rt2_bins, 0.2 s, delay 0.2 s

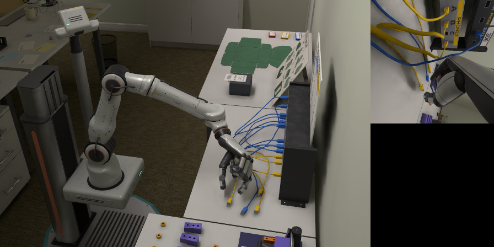R 666 -149 55, -11 -76 -65, 99 -14 0, 27, tips 21 33 177, 22 100 178, 9 62 106, -14 57 93, -30 55 84. Base. Camera 818 -1356 1144, -22 81 -55, 97 24 -3

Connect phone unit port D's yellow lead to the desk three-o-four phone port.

0 128 127 127 128 128 128 205 128 128 128 128 127 128 128 128 128 128 128 128 128 128 128 128 128 128
